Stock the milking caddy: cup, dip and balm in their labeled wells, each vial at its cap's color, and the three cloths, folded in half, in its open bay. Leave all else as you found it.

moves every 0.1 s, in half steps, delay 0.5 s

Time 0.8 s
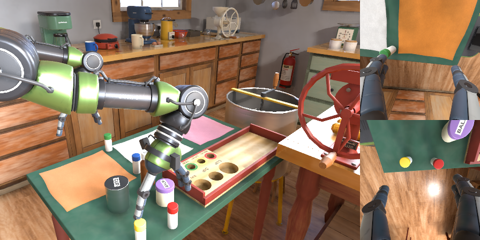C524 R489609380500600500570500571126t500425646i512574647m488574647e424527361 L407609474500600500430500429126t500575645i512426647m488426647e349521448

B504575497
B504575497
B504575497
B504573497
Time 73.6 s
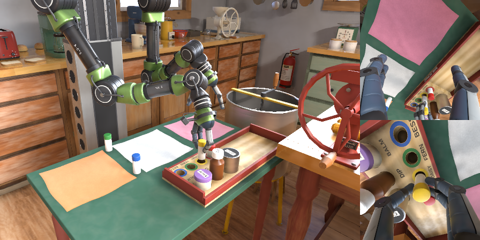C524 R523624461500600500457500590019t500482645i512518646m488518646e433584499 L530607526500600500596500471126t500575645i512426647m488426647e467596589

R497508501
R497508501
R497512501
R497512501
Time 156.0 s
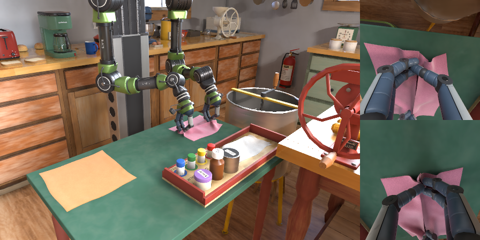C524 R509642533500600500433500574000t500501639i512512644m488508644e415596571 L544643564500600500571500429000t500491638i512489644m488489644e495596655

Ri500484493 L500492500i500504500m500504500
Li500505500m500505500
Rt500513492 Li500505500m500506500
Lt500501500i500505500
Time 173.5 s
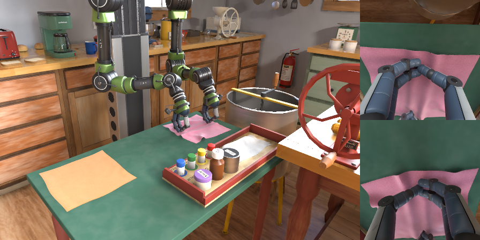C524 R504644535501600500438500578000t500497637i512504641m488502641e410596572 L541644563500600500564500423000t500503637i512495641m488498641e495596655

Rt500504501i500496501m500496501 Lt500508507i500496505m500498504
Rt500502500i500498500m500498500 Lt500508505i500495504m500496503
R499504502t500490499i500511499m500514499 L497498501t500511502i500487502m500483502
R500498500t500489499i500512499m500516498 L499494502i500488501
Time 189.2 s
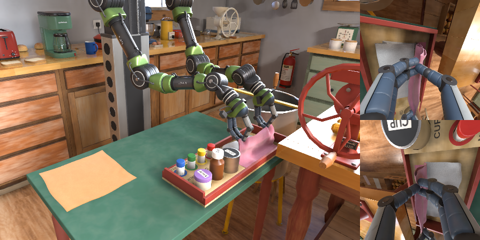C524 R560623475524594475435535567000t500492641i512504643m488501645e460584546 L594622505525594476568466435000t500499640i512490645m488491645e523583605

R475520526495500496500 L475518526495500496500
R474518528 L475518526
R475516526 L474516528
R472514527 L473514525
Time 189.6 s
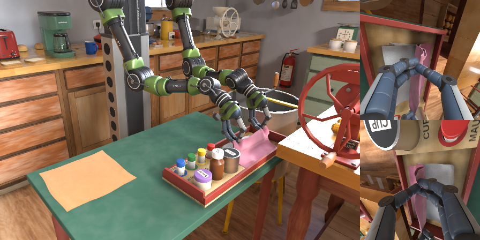C524 R556626479527592472436539566000t500492642i512504643m488501645e454588550 L590626509529592473566461436000t500499640i512490645m488491645e518587611

R472514527 L472512527
R473510525 L475510526
R477508522 L476508524
R481504518 L481506518
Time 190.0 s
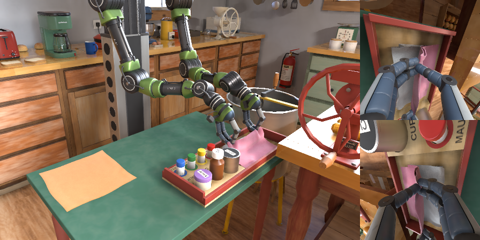C524 R552630483529591470437542565000t500492642i512504643m488501645e448591554 L585629513531591471565458437000t500499640i512490645m488491645e515590617

R485504513 L485504513
R491502509
R496500505
hold
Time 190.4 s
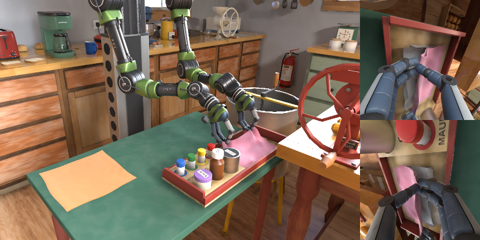C524 R547632487529591470437542565000t500492642i512504643m488501645e443592557 L581632518531591471565458437000t500499640i512490645m488491645e512592622

hold
hold
hold
hold
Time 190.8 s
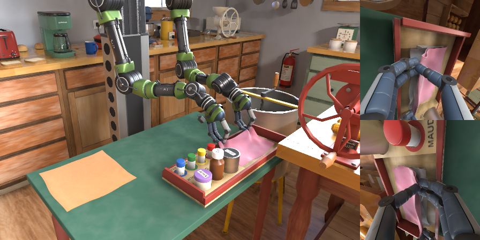C524 R545633489529591470437542565000t500492642i512504643m488501645e441593558 L579633520531591471565458437000t500499640i512490645m488491645e510592624

hold
L499498502
hold
R496500505 L496500505
R495502506 L492502507
R493502506
R496500505498500499500
L499498502
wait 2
Rt500515492i500490495m500484491 Lt500489494i500513495m500515493
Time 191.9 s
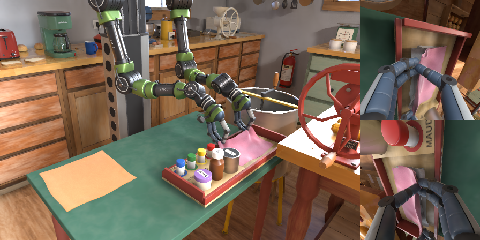C524 R545634490529591470437542565000t500492642i512504643m488501645e441593559 L578633520531591471565458437000t500499640i512490645m488491645e510593624

Rt500506498i500499499m500496497 Lt500500499i500505498m500506497
Rt500493502i500510502m500511500 Lt500515504i500496501m500495500
Rt500488504i500514503m500517501 Lt500521506i500492502m500490501
Rt500486504i500514503m500518501 Lt500521506i500490502m500489501
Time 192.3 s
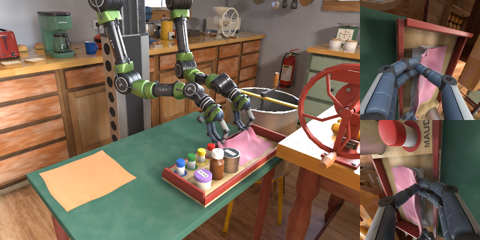C524 R544634490530590469437543565000t500492642i512504643m488501645e440593559 L578633520531591471565458437000t500499640i512489645m488491645e510593625

Rt500492502i500508501m500511501 Lt500511502i500494501m500493501
Rm500504500 Lt500503500
hold
Rm500499500 Lt500499500
Rt500501500
hold
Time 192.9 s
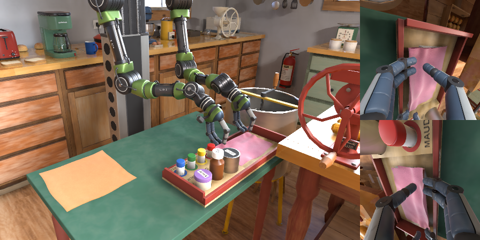C524 R544634490530590469437543565020t500481646i512518646m488518646e440593559 L578633520531591471565458437020t500519646i512482647m488482646e510593625

hold
R493496506 L493496506
R488492512 L488492512
R480484519 L480484519
R476476524 L476478524
R472468527505500504500 L471468529503500503500
R470460530509500509500t500495500i500504501m500505501 L469458530507500508500t500505500i500496500m500495500
R467450533514500513500t500487500i500512501m500513501 L467450533514500513500t500513500i500487500m500487500
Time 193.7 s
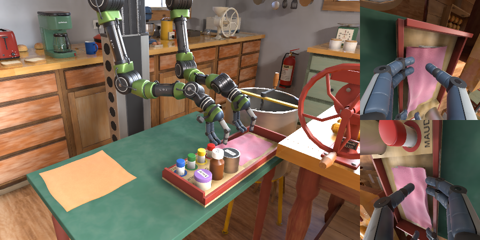C524 R544634490530590469437543565022t500480646i512520646m488519646e439594559 L578633521531591471565458437022t500520645i512481647m488481646e510593625

R464446536517500517500t500483500i500516500m500517500 L464444536517500517500t500517500i500483500m500484500
R460446539518500519500 L461446537518500519500i500487500m500487500
R460450539518498519500 L460450539518500519500m500493500
R464460534517498517500 L465460532517500517500t500502500
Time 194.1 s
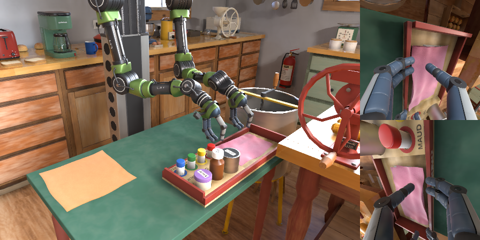C524 R540629494529591470437541565022t500480646i512520646m488519646e436594562 L574629525530591472566459437022t500520645i512481647m488481646e507594629

R472472527514500513500 L472472527514500513500
R483484517 L483484517
L491494509505500504500
hold
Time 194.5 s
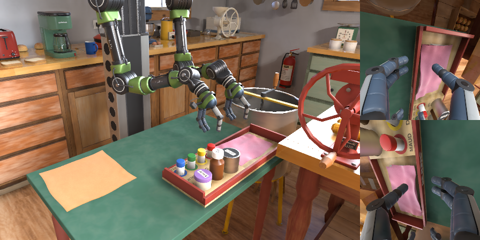C524 R534621500520596479433529569054t500464646i512534647m488535647e436594562 L567620531521596480569471434054t500536645i512465647m488465647e507594629

hold
hold
hold
hold
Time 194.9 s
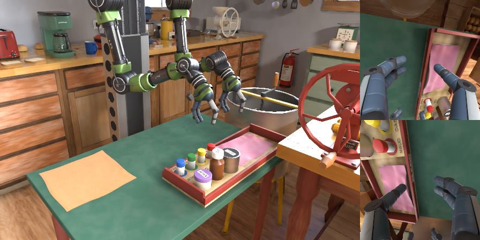C524 R529617505513598486431520570057t500463646i512536646m488537647e437594561 L563616535515598487571481432056t500537645i512464647m488464647e508594628

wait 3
R485502513501500503500 L487502514502500501500
R471508529505500504500 L472508531503502503500
R450514550507502508500 L451514552506502507500
R437518565509502509500 L438520566507502510500
R428522575509504509500 L430522575508502510500
R425524576509502509500 L429524577511502510500
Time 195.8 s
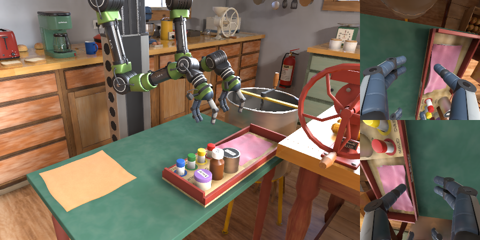C524 R529616505513598486431519570057t500463646i512536646m488537647e437594561 L563616535514598488571481432056t500537645i512464647m488464647e508594628

R426524574511502510500 L427524576511502510500
R427522572511502510500 L428524575511502510500
R431520567511504510500 L434524571508502510500
R438518562509502509500 L442520563507502510500
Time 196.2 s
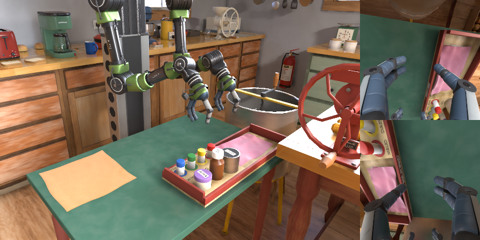C524 R521619513509599490431514571057t500463646i512536646m488537647e428596566 L555619544510599490571486431056t500537645i512464647m488464647e503596637

R451516548507502508500 L454516551506500507500
R464512536 L465510537505500504500
R480506519 L479506521
R491502509502500501500
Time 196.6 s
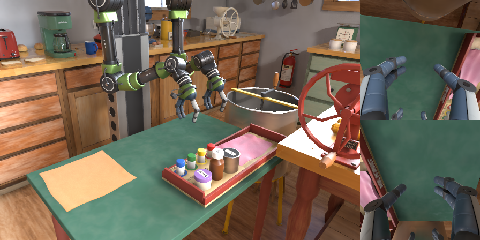C524 R508623526504600496432506573057t500463646i512536646m488537647e417596571 L542623557505600496570494429056t500537645i512464647m488464647e498596649

hold
hold
hold
B500496500
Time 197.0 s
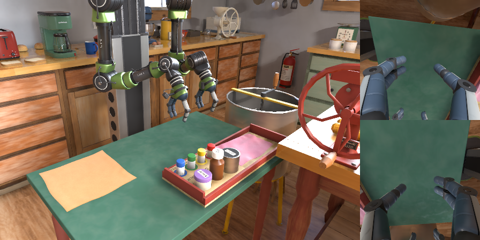C524 R500626534500600499433501574057t500463646i512536646m488537647e410596573 L535626565501600499570499429056t500537645i512464647m488464647e495596656

B500489500
B500481500
B501473500
B501465499
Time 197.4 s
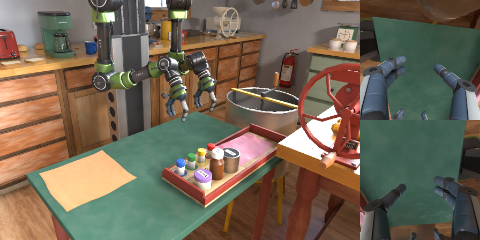C524 R500626534500600500433500574057t500463646i512536646m488537647e410596573 L534626566500600500570499429056t500537645i512464647m488464647e495596657

B501457499
B501451499
B501445500
B501439500
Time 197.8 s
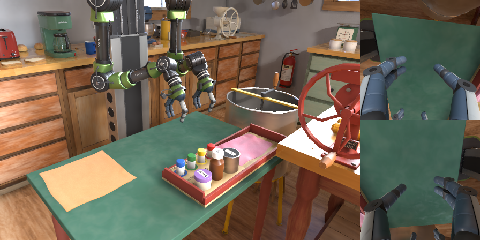C524 R497626531499600500433500574057t500463646i512536646m488537647e405596568 L531626563500600499570499429056t500537645i512464647m488464647e491596652

B502434499
R496500500 B502431499
B502428499
B501426499
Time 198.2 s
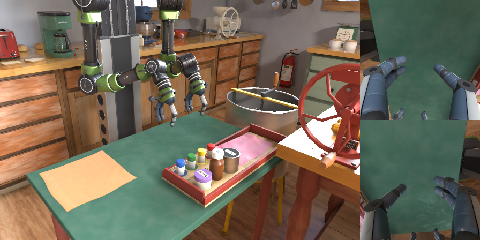C524 R484626518500600500433500574057t500463646i512536646m488537647e391596554 L518626549500600500570499429056t500537645i512464647m488464647e477596638

B502424499
B502424499
B502424499
B501425499
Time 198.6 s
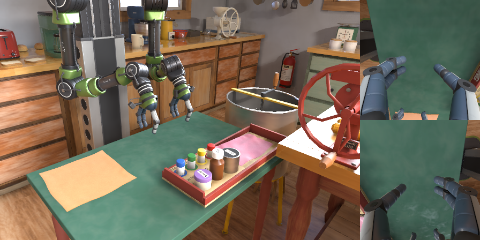C524 R465626498500600500433500574057t500463646i512536646m488537647e372596534 L499626529500600500570499429056t500537645i512464647m488464647e458596618

B501427499
B502431499
B502435499
B502440500
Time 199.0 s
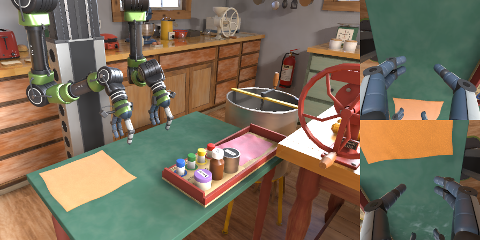C524 R443626476500600500433500574057t500463646i512536646m488537647e350596512 L477626507501600500570499428056t500537645i512464647m488464647e436596595

B501445500
B501451499
B501458499
B501466500
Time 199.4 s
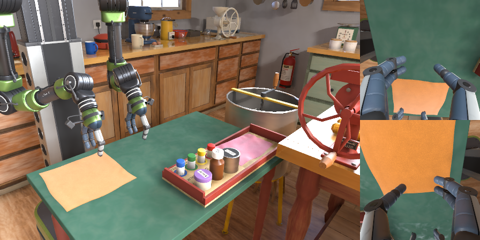C524 R421626455500600500433500575057t500463646i512536646m488537647e330596492 L456626486501600500569499428056t500537645i512464647m488464647e416596575

B500473500
B500481500
B500489500
hold
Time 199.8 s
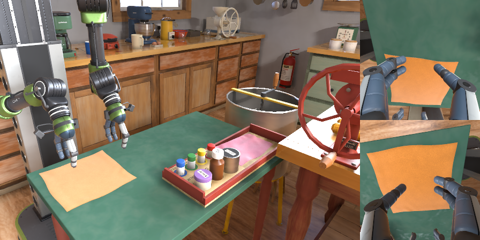C524 R406626439500600500434500575057t500463646i512536646m488537647e315596477 L441626470501600500569499428056t500537645i512464647m488464647e402596560

hold
hold
hold
hold
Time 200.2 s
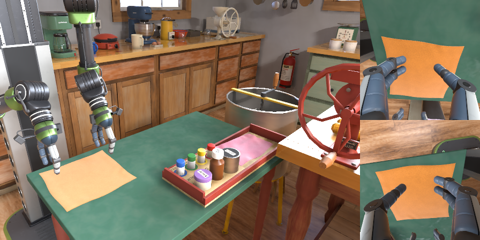C524 R399626432500600500434500575057t500463646i512536646m488537647e309596471 L434626463501600500569499428056t500537645i512464647m488464647e396596554

hold
hold
hold
hold
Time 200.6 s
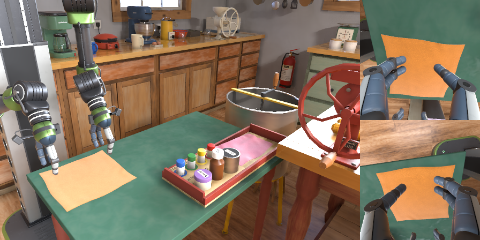C524 R399626432500600500434500575057t500463646i512536646m488537647e309596471 L434626463500600500569499428056t500537645i512464647m488464647e396596554

hold
hold
R503512503 L500512504
R506526505 L504528506500498500500
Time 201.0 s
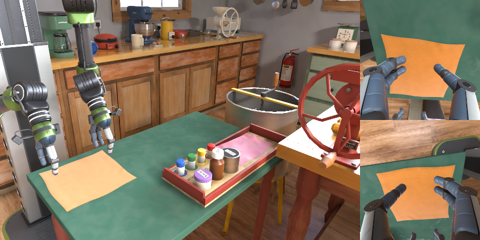C524 R399626432500600500434500575057t500463646i512536646m488537647e309596471 L433626462500600500569499428056t500537645i512464647m488464647e396596554

R510546507 L507548510
R510558507 L507558508
R506562505 L506562507
R501558503 L503558503500500500500
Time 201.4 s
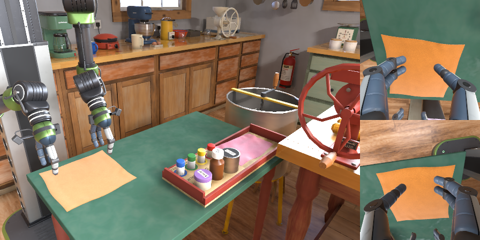C524 R399626432500600500434500575057t500463646i512536646m488537647e309596471 L434626463501600500569499428056t500537645i512464647m488464647e396596554

R499546502 L499546502
R497534501 L497534501
R499518502 L497518501
hold
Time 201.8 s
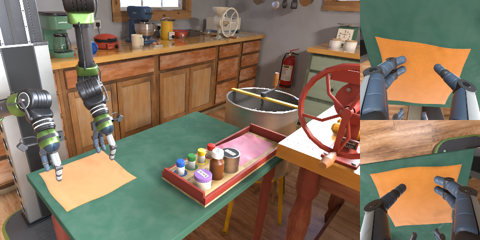C524 R401635433499600500434500575057t500463646i512536646m488537647e308596471 L435635464500600500570500429056t500537645i512464647m488464647e395595556

hold
L499500502
hold
hold
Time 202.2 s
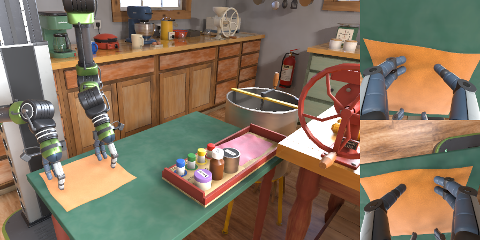C524 R401642433499600500434500575057t500463646i512536646m488537647e307595472 L435642464500600500570500429056t500537645i512464647m488464647e394595557

R499502502 L499502502
R499504502 L499504502
R497508501 L499506502
R497508501 L497504501
R497508501 L497504501
R499508502 L497506501
L499508502
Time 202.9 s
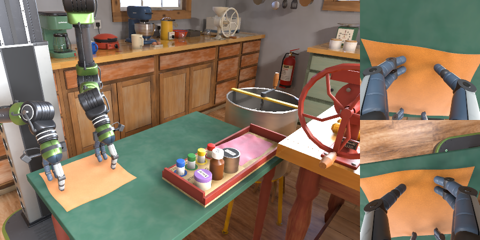C524 R401643433500600500434500575057t500463646i512536646m488537647e307595472 L435643464500600500570500429056t500537645i512464647m488464647e394595557

Li500499500
R500506500i500501501
hold
Lm500499500
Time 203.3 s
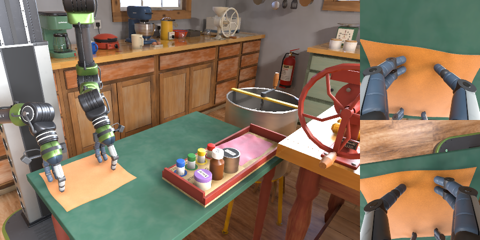C524 R401644433500600500434500575057t500463646i512536646m488537646e307595472 L435644464500600500570500429056t500537645i512464647m488464647e394595557

Rt500504500i500496501m500496501 Lt500496500i500503500m500504500
Rt500505500i500495500m500495500 L499504502t500495500i500505500m500505500
hold
R500504500t500505500i500495500m500495500 L500506500t500495500
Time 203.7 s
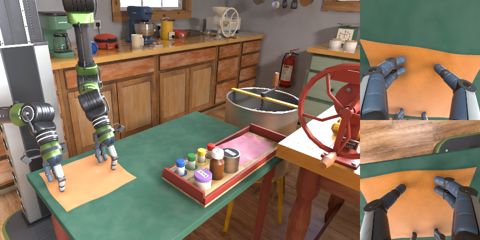C524 R401644433500600500434500575057t500463646i512536646m488537646e307595472 L435644464500600500570500429056t500537645i512464646m488464646e394595557

Rt500505500i500499500m500495500 Lt500495500i500505500m500505500
Rt500505500m500495500 Lt500495500
R499506502t500505500m500495500 Lt500495500i500500501
Rt500505500i500499500m500495500 L500504500t500495500m500505500
Rt500506500m500495500 Lt500500499
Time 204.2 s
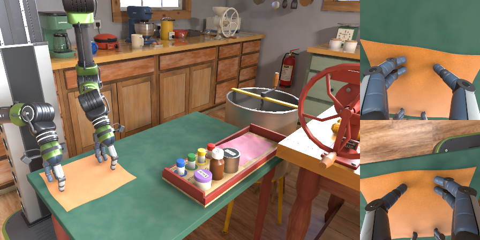C524 R401644433500600500434500575053t500465646i512536647m488534647e307595472 L435644464500600500570500429052t500535645i512465646m488466646e394595558

Rm500494500 L499506502t500501500m500505500
Rt500501500 Lt500502500m500505500
R497506501t500506498i500496500m500495499 Lm500505500
Rt500517495i500487498m500487497 Lm500505500
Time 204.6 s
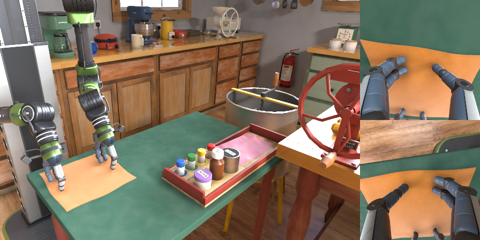C524 R401643433500600500433500575049t500468646i512536647m488532647e307595472 L435644464500600500570500429048t500532646i512465647m488469646e394595557

R500504500t500526490i500480495m500480494 Lm500505500
R501504498t500524490i500478495m500479494 Li500499500m500505500
Rt500517493i500481495m500484495 Lt500499500i500501500m500501500
R500500500t500488508i500505504m500506505 L500500500500500500500t500489498i500508499m500509498
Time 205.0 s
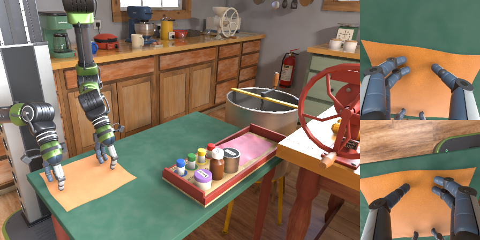C524 R401643433500600500433500575045t500471646i512535647m488531647e307595472 L435644464500600500570500429046t500532645i512465647m488474647e394595557

Rt500487510i500504505m500505506 Lt500479494i500516497m500516495
Rt500491508i500503504m500504504 Lt500473490i500523494m500522492
Ri500499502m500499502 Lt500478492i500520495m500519494
Rt500503501i500497501m500497501 Lt500486495i500515496m500514496
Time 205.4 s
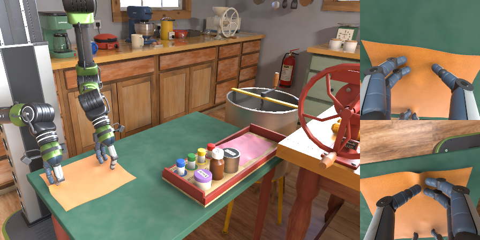C524 R401644433500600500434500575000t500499636i512514642m488510641e307595472 L435644464500600500570500428046t500533645i512465647m488474647e394595557

Rt500504500i500496500m500496500 Lt500492498i500510498m500510498
Rt500505500i500495500m500495500 Lt500493499i500508499m500510498
Rt500506500i500495500m500494500 Lt500493498i500506499m500510497
R499500502t500501500i500495500m500495500 Lt500491497i500506498m500511496
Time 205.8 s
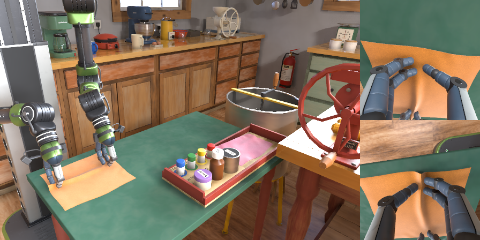C524 R401644433500600500434500575010t500488645i512517646m488513646e307595472 L435644464500600501570501428000t500506637i512486642m488494640e394595557

Rt500500499i500495500m500494499 Lt500490496i500507498m500512495
Ri500495500m500493499 Li500507498
Ri500494500m500493499 Lt500491495i500508498m500512495
Ri500494500m500496500 Lt500490494i500508496m500513494
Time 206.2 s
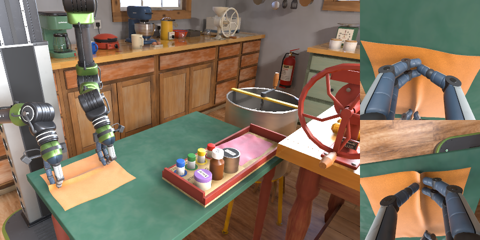C524 R401643433500600500434500575004t500490646i512513647m488510647e307595472 L435644464500600500570500428000t500502638i512495641m488498642e394595557

Ri500494499m500499499 Li500508496
Rm500496499 Lm500512494
Rt500504498i500497498m500496498 L500496500t500494496i500504498m500509496
Rt500501499i500502499m500500499 L499488502t500510506i500495505m500494504
Rt500496499i500508499m500507499 L499484502t500520506i500485505m500481504
